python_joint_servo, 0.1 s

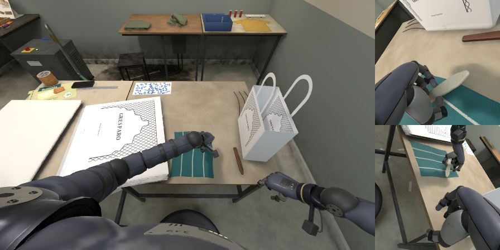R joints -6 84 -40 127 61 -23 -11, 312 -271 125, 0 0 -100, 59 81 0, 26, tips 15 18 124, 15 75 125, 6 44 74, -10 40 66, -21 39 60. L joints 29 14 -58 83 14 -54 29, 515 -17 37, 0 0 -100, -87 49 0, 10, tips 18 -29 107, 18 -63 108, 6 -45 63, -10 -42 56, -22 -42 51. Torso joints 798. Base. Camera 123 14 741, 59 12 -80, 19 -98 0
right.servo_j([-0.099, 1.462, -0.705, 2.212, 1.067, -0.394, -0.197])
right.gripper.move(0.026)
right.move_thumb(0.015, 0.018, 0.124)
right.move_index(0.015, 0.075, 0.125)
right.move_middle(0.006, 0.044, 0.074)
right.move_ring(-0.010, 0.040, 0.066)
right.move_little(-0.021, 0.039, 0.060)
left.servo_j([0.498, 0.240, -1.021, 1.450, 0.251, -0.950, 0.501])
left.gripper.move(0.010)
left.move_thumb(0.018, -0.029, 0.107)
left.move_index(0.018, -0.063, 0.108)
left.move_middle(0.006, -0.045, 0.063)
left.move_ring(-0.010, -0.042, 0.056)
left.move_little(-0.022, -0.042, 0.051)
torso.move(0.798)
base.move(0.000, 0.000, 0.000)

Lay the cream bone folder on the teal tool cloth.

right.servo_j([-0.099, 1.462, -0.704, 2.212, 1.065, -0.395, -0.196])
right.move_thumb(0.015, 0.019, 0.124)
right.move_middle(0.007, 0.044, 0.074)
right.move_ring(-0.010, 0.039, 0.066)
left.servo_j([0.366, 0.248, -0.945, 1.562, 0.015, -1.082, 0.751])
left.gripper.move(0.000)
left.move_thumb(0.018, -0.033, 0.105)
left.move_index(0.018, -0.057, 0.106)
left.move_ring(-0.011, -0.042, 0.056)
left.move_little(-0.022, -0.042, 0.050)
